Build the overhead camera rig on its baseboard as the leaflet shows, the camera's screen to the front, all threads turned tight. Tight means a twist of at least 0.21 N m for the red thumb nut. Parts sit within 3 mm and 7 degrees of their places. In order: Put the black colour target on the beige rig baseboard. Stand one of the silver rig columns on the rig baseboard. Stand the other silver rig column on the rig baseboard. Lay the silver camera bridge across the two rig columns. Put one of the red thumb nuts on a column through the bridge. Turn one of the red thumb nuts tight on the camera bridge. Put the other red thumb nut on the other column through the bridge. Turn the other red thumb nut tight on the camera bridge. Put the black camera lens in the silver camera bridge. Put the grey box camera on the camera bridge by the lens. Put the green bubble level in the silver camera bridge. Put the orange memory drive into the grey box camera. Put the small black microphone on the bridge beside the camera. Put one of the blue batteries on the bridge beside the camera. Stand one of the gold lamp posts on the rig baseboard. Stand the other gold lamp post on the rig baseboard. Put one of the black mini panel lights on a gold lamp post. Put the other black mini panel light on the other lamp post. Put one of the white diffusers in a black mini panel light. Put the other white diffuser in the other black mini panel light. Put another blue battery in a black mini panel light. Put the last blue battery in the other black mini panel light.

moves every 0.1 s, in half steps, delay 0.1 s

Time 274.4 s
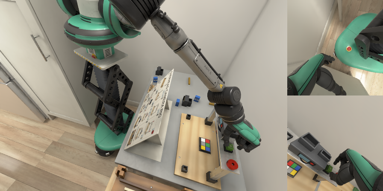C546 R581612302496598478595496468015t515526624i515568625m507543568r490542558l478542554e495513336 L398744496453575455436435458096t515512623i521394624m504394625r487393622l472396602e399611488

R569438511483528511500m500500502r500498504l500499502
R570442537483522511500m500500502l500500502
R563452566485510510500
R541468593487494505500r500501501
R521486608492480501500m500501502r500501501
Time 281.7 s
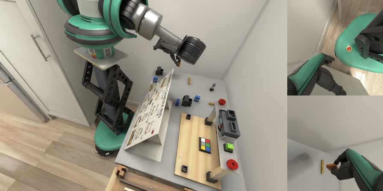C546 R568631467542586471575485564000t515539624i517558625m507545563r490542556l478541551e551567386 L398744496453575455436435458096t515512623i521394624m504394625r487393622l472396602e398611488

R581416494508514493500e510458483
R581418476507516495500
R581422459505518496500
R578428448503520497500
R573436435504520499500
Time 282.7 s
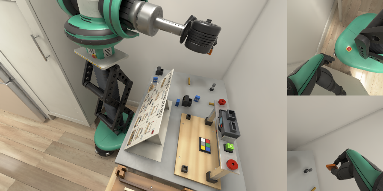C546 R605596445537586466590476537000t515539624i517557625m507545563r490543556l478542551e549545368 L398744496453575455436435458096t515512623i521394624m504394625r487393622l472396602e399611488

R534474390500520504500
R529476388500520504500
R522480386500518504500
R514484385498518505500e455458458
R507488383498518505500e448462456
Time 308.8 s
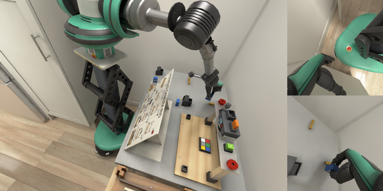C546 R606640390518597482569500572015t515530624i524559626m506560625r490542556l478541552e534530350 L398744496453575455436435458096t515512623i521394624m504394625r487393622l472396602e399611488

R553428421500530500500r500502499l500501499
R552430424500530500500
R550430424500530500500
R542428421500532500500
R532426418500536500500
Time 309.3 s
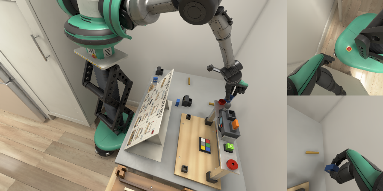C546 R617624372513597479585500553015t515530624i524559626m506560625r490543556l478542551e535517355 L398744496453575455436435458096t515512623i521394624m504394625r487393622l472396602e399611488

R512426422499538498500
R492428426499538498500
R469434428500540500500
R454440432499540503500
R439444438498540501500
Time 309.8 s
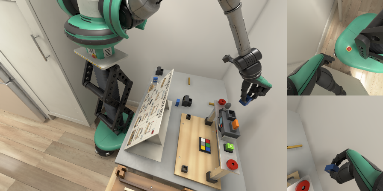C546 R616606352506597475598499522015t515530624i524559626m506560625r490543555l478542551e533501363 L398744496453575455436435458096t515512623i521394624m504394625r487393622l472396602e399611488

R428448443498540501500
R420450444501540502500
R420452444501540502500
R429464451501536502500
R440476457500532500500e464474506
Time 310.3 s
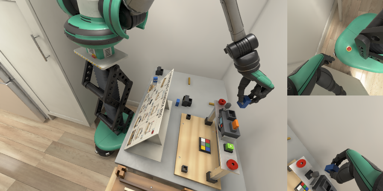C546 R598593338497597475599499487015t515530624i524559626m506560625r490543555l478542551e521486367 L398744496453575455436435458096t515512623i521394624m504394625r487393622l472396602e399611488

R449494464498526501500e451500463
R464518475499516503500e457520446
R480528487501508502500e481524458 Le497502497
R491520495501504502500e497514482
hold
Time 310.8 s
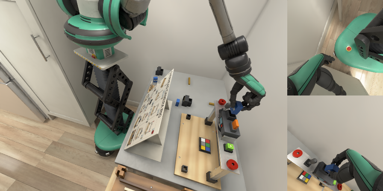C546 R588594331493597476596499471015t515530624i524559626m506560625r490543555l478542551e511486360 L398744496453575455436435458096t515512623i521394624m504394625r487393622l472396602e398611488

hold
hold
hold
hold
hold
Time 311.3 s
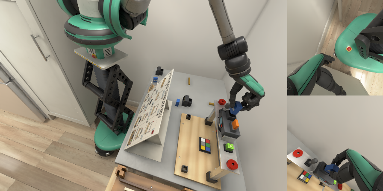C546 R588595331492597476595500470015t515530624i524559626m506560625r490543555l478542551e511486359 L398744496453575455436435458096t515512623i521394624m504394625r487393622l472396602e399611488

hold
hold
R500502500501504497500
R500506500502510495500
R499508498502512495500
R499508498500510496500
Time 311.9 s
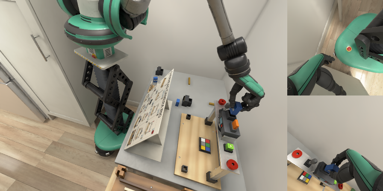C546 R588596331493597477594498466015t515530624i524559626m506560625r490543555l478542551e509488357 L398744496453575455436435458096t515512623i521394624m504394625r487393622l472396602e399611488

R500508496
R501508497i497487495
R501510497
R500510500
R500508500
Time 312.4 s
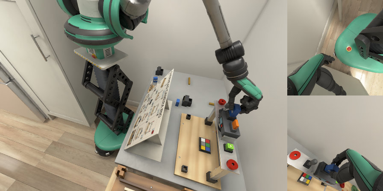C546 R588598331494597477593497463015t515530624i523559626m506560625r490543555l478542551e509491354 L398744496453575455436435458096t515512623i521394624m504394625r487393622l472396602e399611488

hold
hold
hold
hold
R500508500
R500514500
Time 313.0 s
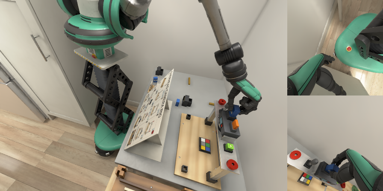C546 R588599331494597477593497463015t515530624i523559626m506560625r490543555l478542551e510492353 L398744496453575455436435458096t515512623i521394624m504394625r487393622l472396602e399611488

R500512500
R500504500
hold
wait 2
R500506500
R499510498
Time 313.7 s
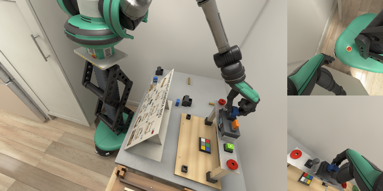C546 R588601331494597477593497463015t515530624i523559626m506560625r490543555l478542551e510493352 L398744496453575455436435458096t515512623i521394624m504394625r487393622l472396602e399611488

hold
Rt502516496i499490497m500494498
Rt501505499i500497499m500498499
R499498498t500499500i500501500m500501500
Rt500499500i499501500m500501500
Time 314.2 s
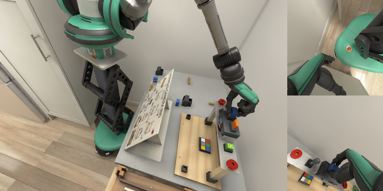C546 R588602330494597477593497463017t515529625i524560626m506561625r490543555l478542551e510494352 L398744496453575455436435458096t515512623i521394624m504394625r487393622l472396602e399611488

R500498500t500498500i499502500m500502500
Rt500498500i499502500m500502500
Rt500495500i500507500m500506500r500499501l500499501
Ri500509500m500506500r500499502
R500498500t500498500r500498506l501498505
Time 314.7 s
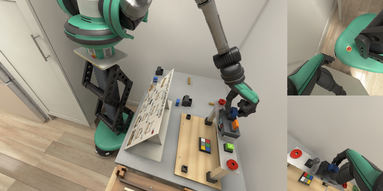C546 R588602330494597477593497463026t515525625i523564626m506566625r490543556l478541551e510494352 L398744496453575455436435458096t515512623i521394624m504394625r487393622l472396602e399611488

R500486500i501503499r500499504l501499504
R500470500r500498507l501499506
R501462502r500499505
R501464502r500499505l500499504
R501478502r500500502l500500502
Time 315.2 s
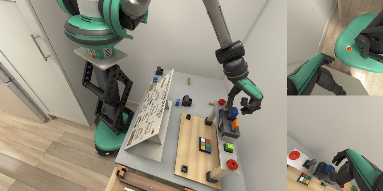C546 R588595330494597477593497463031t515524625i524569625m506569625r490540565l479539558e509489356 L398744496453575455436435458096t515512623i521394624m504394625r487393622l472396602e399611488

R500490500r500500501l500500501
hold
hold
hold
hold
Rt500497501i499506502m500497498
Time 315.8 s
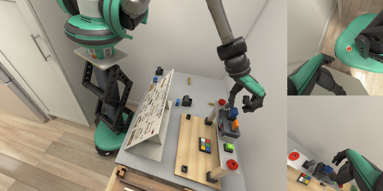C546 R588594330494597477593497463031t515524625i524569625m506569625r490540566l478539559e509488357 L398744496453575455436435458096t515512623i521394624m504394625r487393622l472396602e399611488

Rt500486502i497517503m499484486
Rt500473501i496529501m499476469
Rt501469498i494528497m500478460
Rt501477496i494520495m501491468
Rm501500481
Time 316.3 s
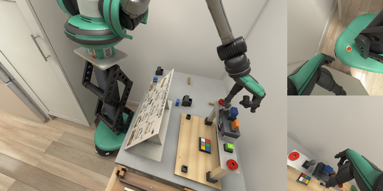C546 R588594330494597477593497463061t515495625i519599626m505543589r490540566l478539559e509488357 L398744496453575455436435458096t515512623i521394624m504394625r487393622l472396602e399611488

Rm501500490
hold
Rm500499497
hold
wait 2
R514488503500496500500
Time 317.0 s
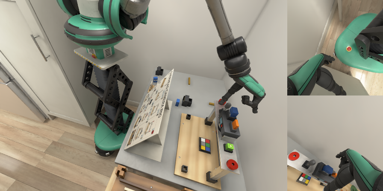C546 R588594330494597477593497463070t515488623i516602625m506544574r490540566l478539559e509488357 L398744496453575455436435458096t515512623i521394624m504394625r487393622l472396602e399611488

R533472506497490499500t499508501i499498500
R555456513495484498500t499514501i499492500
R569444518494478496500t500516501i500490500
R582436521492474497500t500514500i500493499e528488532
R587432524490470496500t500514500i500492499e504512490 Le500500500
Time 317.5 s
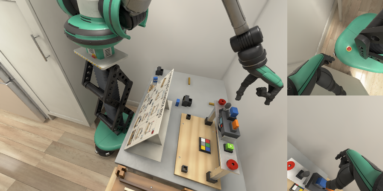C546 R603583333500596472597494478048t515504624i515591625m506544574r490540566l478539559e515484365 L398744496453575455436435458096t515512623i521394624m504394625r487393622l472396602e399611488

R583440530490466496500t500514500i500488500e494526464
R573454533490464496500t500513500i500487500
R563468540489462494500i500488500
R553480548489462494500t500502500i500495500
R543492554489462494500t500501500i500495500
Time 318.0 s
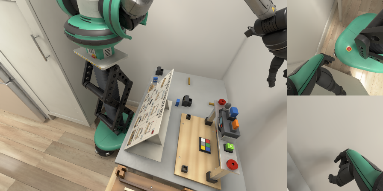C546 R620573341512593466599490507025t515520624i515576625m506544574r490540566l478539559e516490359 L398744496453575455436435458096t515512623i521394624m504394625r487393622l472396602e399611488

R537502554489462494500t500498500i500499500
R530510555490462496500t500503499i500494499m500500499
R526512554490462496500t500501500i500498500m500500501
R526512554489462494500t500504500i500496500m501500500
R526514554489462494500t501511498i501490498m500500498r500500498l501500498
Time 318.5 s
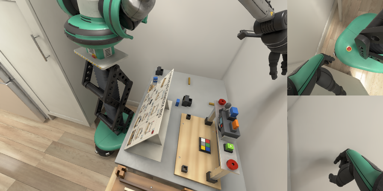C546 R630574357530589464589488544021t515521624i515572625m506543574r490540566l478539559e519498354 L398744496453575455436435458096t515512623i521394624m504394625r487393622l472396602e399611488

R526518554490462496500t500501500i500498500m500501500r500500501l501500500
R524522555490462496500t500497501i499503501m500500501r500500501
R520534557488462496500i499507501r500500501
R516548556487462494500t500497501m500500501
R508570557490464496500
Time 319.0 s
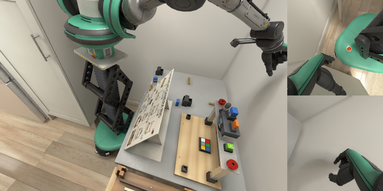C546 R636580370543584467571491570021t515522625i515572625m507543574r490540566l479539559e523508349 L398744496453575455436435458096t515512623i521394624m504394625r487393622l472396602e399611488

R499586556491468495500
R489600549492472497500
R484602541492478497500e537520522
R482596535495482498500e545498538
R480590532497486497500e545498542
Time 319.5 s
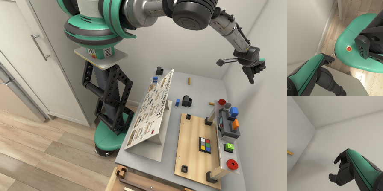C546 R634606383554580474550495586022t515521625i515572625m506544575r490540566l479539559e533519352 L398744496453575455436435458096t515512623i521394624m504394625r487393622l472396602e399611488

R482588531497486497500e540520531
R482596531495486498500
R481602533495484498500
R479606534495484498500
R477608535495484498500
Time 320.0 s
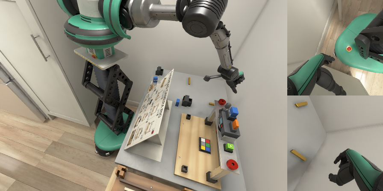C546 R630628391558578478540497592022t515521625i515572625m506544575r490540566l479539559e540526357 L398744496453575455436435458096t515512623i521394624m504394625r487393622l472396602e399611488

R477608535495484498500
R480602532496484500500
R484594526497486499500
R488580518497492499500
R492562512499496498500
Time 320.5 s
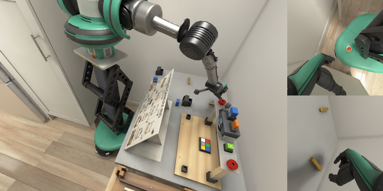C546 R625654399562577483527500596022t515521625i515572625m506544575r490540566l479539559e544547361 L398744496453575455436435458096t515512623i521394624m504394625r487393622l472396602e399611488

R498540505499498498500
R498518501
R500504500
hold
hold
hold
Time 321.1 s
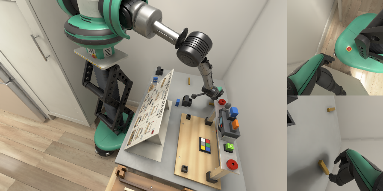C546 R625661400562576483526500597022t515521625i515572625m506544575r490540566l479539559e544556364 L398744496453575455436435458096t515512623i521394624m504394625r487393622l472396602e399611488

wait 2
R499516496501500502500t500507500i500496500
R495532493
R495542493i500496500
R499538496t500506500i500496500
R500524500t500505500i500496500
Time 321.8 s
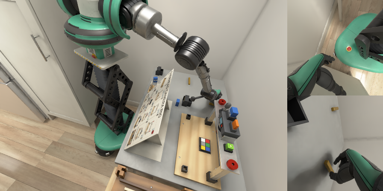C546 R624668399562577484526500597013t515528625i515569625m506544575r490540566l479539559e544560365 L398744496453575455436435458096t515512623i521394624m504394625r487393622l472396602e399611488

R500510500i500496500
Rt500505500i500496500
Rt500505500i500496500
Rt500505499i500496500
Rt500506499i500496500
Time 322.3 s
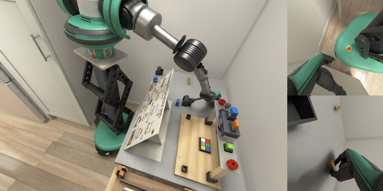C546 R624670398562577483526500597003t515535625i515563625m506544575r490540566l479539559e544564367 L398744496453575455436435458096t515512623i521394624m504394625r487393622l472396602e399611488

Rt500502500i500499500
Rt501507498i501493498m500500499r500500499
Rt502513495i502487495m500500497r500500497l500500497
Rt502518493i503483494
Ri503484494m500500497r500500497
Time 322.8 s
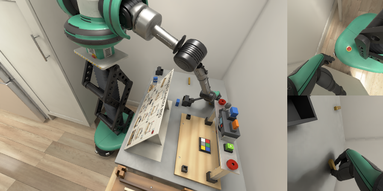C546 R624670399562577483526500597000t515537624i516561625m507544572r490540564l479539557e544564367 L398744496453575455436435458096t515512623i521394624m504394625r487393622l472396602e399611488

Rm500500497r500500497l501501498
R500496500m500500497l501501498
R500478500m500500497r500500497l501501498
R498460501499500503500m500500497r500500497l500500498
R491452495497494508500t502514495i502487495m500500497l500500498
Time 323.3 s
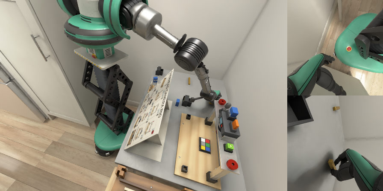C546 R624667399562577483526500597000t515537624i516561625m507544569r490540560l479540554e544562366 L398744496453575455436435458096t515512623i521394624m504394625r487393622l472396602e399611488

R484454491493488514500t501509497i500492497m500500497r500501497l500500498
R478466489490486517500t501508498i500493498m500500497l500501498
R478480489490486519500t501510497i501491497m500500497
R478490487490486519500t501507498i501493498r500501499l500501499
R477490485490486519500t501509497i501491497m500501498
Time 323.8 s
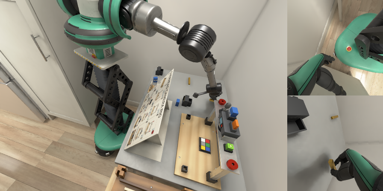C546 R620659396553583484515509598001t515537624i515562625m507544564r490541557l479541552e545550362 L398744496453575455436435458096t515512623i521394624m504394625r487393622l472396602e399611488

R475490486491486521500t502510497i502489497r499501499
R475490486489486522500t502513496i502487496r499501499
R473490485488484524500t502515495i503485495
R469488482485480527500t502517494i503484494r500501499
R468486478483478528500
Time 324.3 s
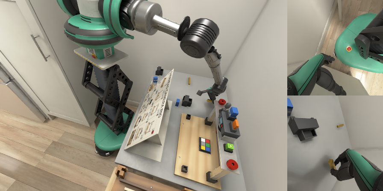C546 R613657393540590482499520598001t515538624i516561625m507545562r490542556l478542551e544545361 L398744496453575455436435458096t515512623i521394624m504394625r487393622l472396602e399611488

R466486479483478528500t502516494
R466486479484478530500
R467484481484478530500
R467484483484478530500
R466486484484478530500
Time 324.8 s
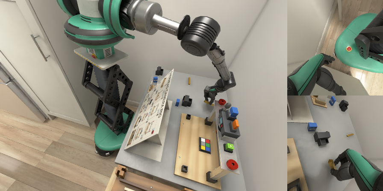C546 R603653387519595474471531591000t515538624i517561625m507545562r490543556l478542551e545544361 L398744496453575455436435458096t515512623i521394624m504394625r487393622l472396602e399611488

R466486484484478530500
R466486485484478530500
R466486485484478530500
R464488486486478529500
R466488485486478529500
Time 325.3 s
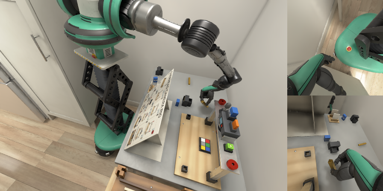C546 R594650383503593464449532579000t515538624i517561625m507545562r490543556l478542551e546546363 L398744496453575455436435458096t515512623i521394624m504394625r487393622l472396602e399611488

R466488485484476530500e513514523
R466486485484476530500
R466486485484478530500
R463488482484478530500
R464488486484478530500
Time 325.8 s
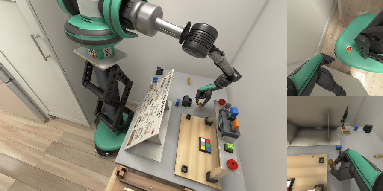C546 R585646378488586451427526563000t515538624i517561625m507545562r490543556l478542551e548550368 L398744496453575455436435458096t515512623i521394624m504394625r487393622l472396602e399611488

R464488486483478528500
R464488486483478528500
R464488484484478530500t503514495i501485495
R464490484484478530500t503512496i501488496
R466498485485478527500t503513495i501486495
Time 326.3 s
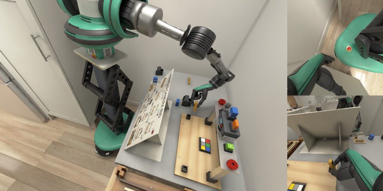C546 R575643373479574437411512544001t515538624i516561625m507545562r490543556l478542551e550554372 L398744496453575455436435458096t515512623i521394624m504394625r487393622l472396602e399611488

R466510485487480527500t502509497i501490497r500501500
R474524489488486520500t501507498i501493498
R485534495494492511500t501507498m500500501
R495528498497496503500
hold
